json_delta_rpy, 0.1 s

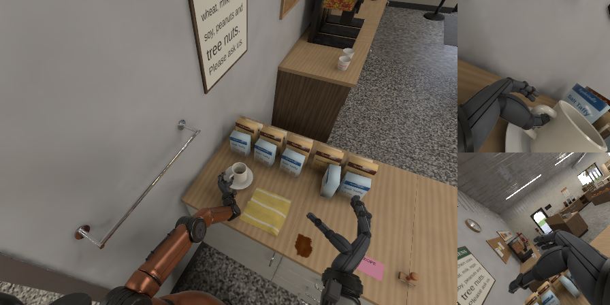R 417 -208 700, 69 72 5, 71 -69 10, 81, tips 13 -10 103, 18 89 104, 3 90 105, -11 90 102. L 722 256 68, 100 8 -5, 8 -100 0, 37, tips 12 -14 104, 20 -64 105, 5 -63 105, -8 -34 55. Camera 153 -143 1147, 52 35 -78, 49 -87 -6

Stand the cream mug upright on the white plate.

{"left": {"position": {"x": -5.9, "y": 0.8, "z": 0.8}, "rotation": {"roll": 0.1, "pitch": 0.3, "yaw": 0.0}, "grip": 0.54, "thumb": {"thumb_x": 0.0, "thumb_y": 1.1, "thumb_z": -0.1}, "index": {"index_x": 0.0, "index_y": -1.9, "index_z": 0.0}, "middle": {"middle_x": 0.0, "middle_y": -1.2, "middle_z": 0.0}}}
